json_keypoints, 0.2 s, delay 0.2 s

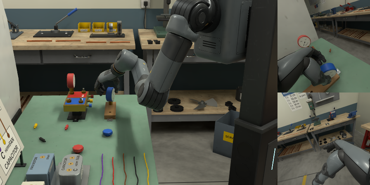R 337 -377 287, 62 45 -64, 49 -86 -12, 96, tips 17 -13 122, 29 106 123, 6 107 125, -18 107 121. L 570 192 97, 21 -28 -94, -80 -61 0, 48, tips 17 -13 124, 26 -78 125, 6 -78 124, -15 -78 121. Base. Camera -709 1114 671, 71 -61 -35, -65 -76 0
{"right": {"points": [262.3, -430.8, 364.6, 308.3, -327.4, 294.3, 365.6, -427.3, 280.5], "thumb": [16.8, -12.7, 121.9], "index": [29.1, 105.9, 123.5], "middle": [5.6, 107.0, 124.6], "ring": [-18.0, 106.8, 121.1]}, "left": {"points": [544.0, 225.3, 209.1, 542.4, 170.9, 96.8, 596.7, 212.2, 96.8], "thumb": [16.8, -13.4, 123.6], "index": [26.4, -77.8, 124.7], "middle": [5.6, -78.5, 124.4], "ring": [-15.4, -78.4, 120.9]}, "base": [0.0, 0.0, 0.000]}

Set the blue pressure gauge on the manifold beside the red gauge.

{"left": {"points": [547.1, 221.7, 195.5, 550.9, 171.2, 83.3, 594.7, 204.6, 83.3], "thumb": [16.8, -19.7, 123.6], "index": [26.1, -69.7, 124.7], "middle": [5.6, -70.3, 124.4], "ring": [-15.1, -70.3, 120.9]}}
